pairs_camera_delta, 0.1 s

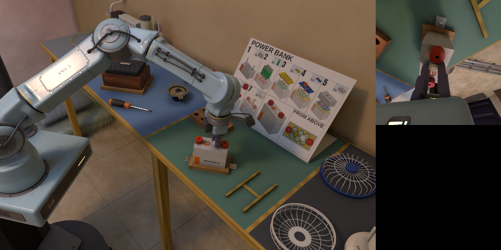R 89 54 919, 0 77 63, 21 62 -76, 17. Base. Camera 725, 0 -78 -63

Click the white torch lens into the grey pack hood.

position x=+0 y=+2 z=+2 grip=+15 | base forward=+0 left=+0 turn_left=+0.0
